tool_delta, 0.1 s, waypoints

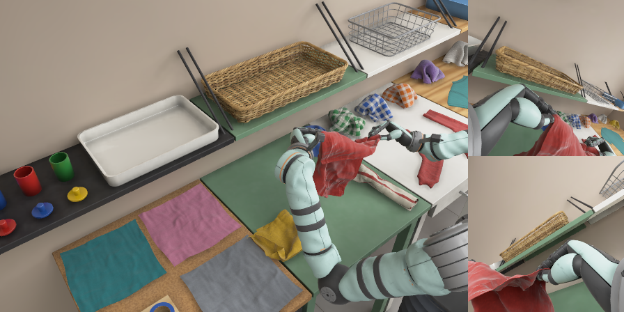R 384 759 971, -94 4 -34, -34 -33 88, 0, tips 11 34 105, 17 40 105, 2 40 106. L 195 657 856, 78 29 56, 58 0 -81, 0, tips 12 -35 104, 19 -40 105, 4 -37 103. Base. Camera 1028, -3 65 76, 100 4 0

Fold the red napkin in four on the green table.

R525511492524503504500t504521492i499486494m502493496 L481501497500501500500t503481492i496512495m500503498 B500500500
